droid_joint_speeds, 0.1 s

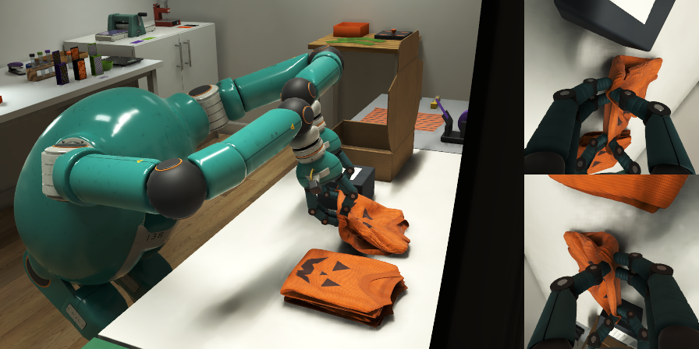R joints 127 46 -69 100 84 -81 -118, 552 41 860, 30 24 -92, -87 -32 -37, 1, tips 0 -8 142, 12 10 144, -12 10 144. L joints 134 71 -79 124 -93 92 106, 503 152 861, 36 11 -93, 85 37 37, 0, tips 0 5 142, 12 -7 145, -12 -6 145. Torso joints 276. Base. Camera 976 -997 1408, -46 80 -38, 87 49 -3

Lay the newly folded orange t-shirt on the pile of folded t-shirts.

[0.12, -0.02, 0.05, -0.12, -0.05, -0.03, -0.03, 1.00, 0.000, 0.000, 0.000, 0.000, 0.000, 0.000, 0.000, 0.000, 0.000, 0.11, 0.01, 0.06, -0.14, -0.01, 0.09, -0.20, 1.00, 0.000, 0.000, 0.000, 0.000, 0.000, 0.000, 0.000, 0.000, 0.000, 0.000, 0.000, 0.000, 0.00]
